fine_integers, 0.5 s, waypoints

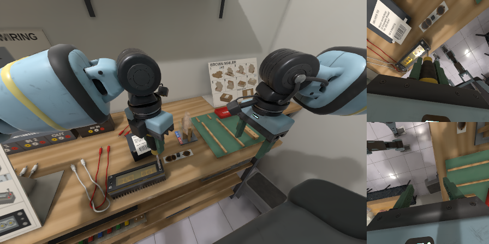R 350 -301 191, -1 0 -100, 100 0 -1, 75. L 438 -38 193, 0 -1 -100, -80 -59 1, 29. Base. Head -21 39. Camera 194 -31 471, 72 -28 -63, -36 -93 0
35000,-30053,19066,-22151,-22161,46,7458,43832,-3843,19349,27996,-14123,5,2876,0,0,0,-3684,6842

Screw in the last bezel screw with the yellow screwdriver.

35019,-30052,19091,-22126,-22160,57,7458,44146,-3313,21121,31305,1603,6,0,5,-5,-1,-3685,6841
